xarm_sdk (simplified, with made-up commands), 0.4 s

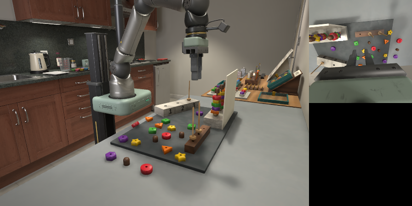R 566 -255 214, 5 -4 -100, -3 -100 3, 24. Base. Camera 761 -892 314, -47 84 -28, 87 49 -2
arm.set_servo_cartesian([565.6, -254.9, 214.1, 178.1, -3.1, -1.5])
arm.set_gripper_position(185)
base.move(0.0, 0.0, 0.0)

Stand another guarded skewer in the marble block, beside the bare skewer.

arm.set_servo_cartesian([589.0, -309.5, 168.0, 177.4, -4.0, -1.5])
